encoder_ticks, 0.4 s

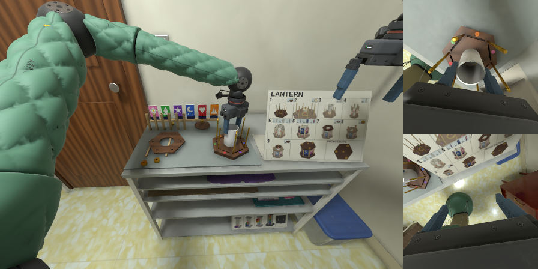R joints 129 67 -96 120 -62 107 -124, 561 -356 320, 0 0 -100, 0 -100 0, 110. L joints 120 24 -112 110 113 -73 -60, 665 -38 113, 0 0 -100, 67 -75 0, 58. Torso joints 452. Base. Camera 147 11 447, 80 13 -59, 16 -99 0
3510,2813,951,3416,1340,3268,642,110,3409,2316,768,3301,3330,1223,1360,58,452,0,0,2048

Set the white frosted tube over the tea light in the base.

3510,2813,951,3416,1340,3268,642,110,3405,2315,767,3302,3325,1225,1363,55,452,0,0,2048
